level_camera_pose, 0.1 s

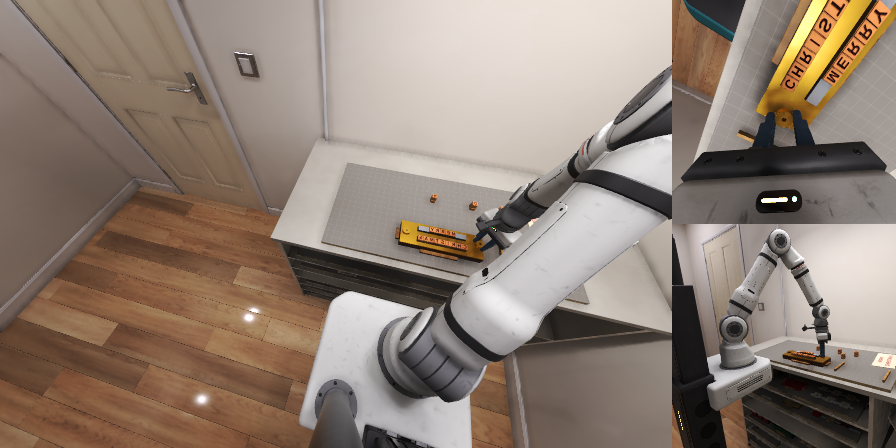R 475 653 339, 0 100 0, -35 0 94, 25. Base. Camera 1574, 0 84 54, 100 0 0
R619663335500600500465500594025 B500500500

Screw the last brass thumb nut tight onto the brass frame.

R620664335500600500465500594000
